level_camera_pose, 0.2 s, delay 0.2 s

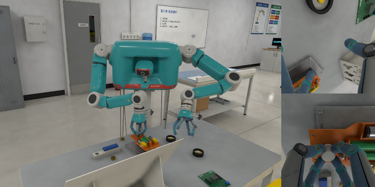R 1 574 1077, 0 100 0, -19 0 -98, 19, tips 0 -16 122, 16 0 123, 0 17 123, -16 0 121. L 242 533 1002, -13 82 -56, 86 -19 -47, 77, tips 0 45 124, 96 0 109, 0 -45 123, -96 0 109. Base. Camera 1498, 1 30 95, 100 -2 0
R500643519500600500481500402019t500500500i500500500m500500500r500500500 L561633500487582444586481453077t500500500i500500500m500500500r500500500 B500500500

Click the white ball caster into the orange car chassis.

R500646519500600500481500402004t501507496i490499495m503492497r510499495
